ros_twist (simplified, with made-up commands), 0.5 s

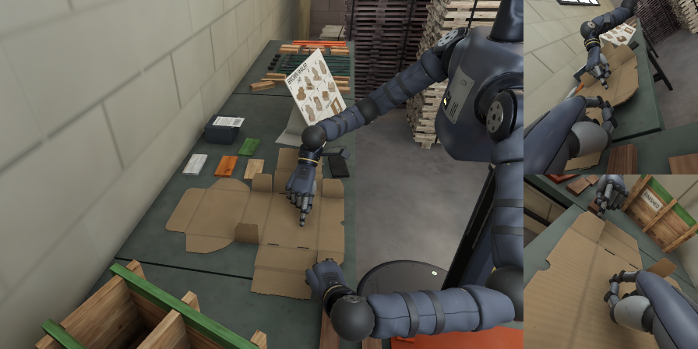R 486 107 826, 1 7 -100, 24 97 8, 0, tips 33 78 95, 28 109 122, 6 40 64, -10 38 59, -22 37 55. L 415 389 836, 11 -34 -94, -28 89 -35, 0, tips 32 -78 94, 28 -102 123, 5 -40 64, -10 -38 59, -22 -38 54. Base. Camera 454 913 1528, 16 -80 -58, -99 -17 -4

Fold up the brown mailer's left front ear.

right_twist: {linear: {x: 0.000, y: 0.000, z: 0.000}, angular: {x: 0.00, y: 0.00, z: 0.00}}
right_gripper: {position: 0.000}
right_thumb: {thumb_x: 0.000, thumb_y: 0.000, thumb_z: 0.000}
right_index: {index_x: 0.001, index_y: 0.004, index_z: -0.003}
right_middle: {middle_x: 0.000, middle_y: 0.000, middle_z: 0.000}
right_ring: {ring_x: 0.000, ring_y: 0.000, ring_z: 0.000}
right_little: {little_x: 0.000, little_y: 0.000, little_z: 0.000}
left_twist: {linear: {x: -0.003, y: -0.085, z: 0.040}, angular: {x: -0.27, y: -0.08, z: 0.01}}
left_gripper: {position: 0.000}
left_thumb: {thumb_x: 0.000, thumb_y: 0.000, thumb_z: 0.000}
left_index: {index_x: 0.002, index_y: -0.010, index_z: -0.006}
left_middle: {middle_x: 0.000, middle_y: 0.000, middle_z: 0.000}
left_ring: {ring_x: 0.000, ring_y: 0.000, ring_z: 0.000}
left_little: {little_x: 0.000, little_y: 0.000, little_z: 0.000}
cmd_vel: {linear: {x: 0.000, y: 0.000}, angular: {z: -0.002}}
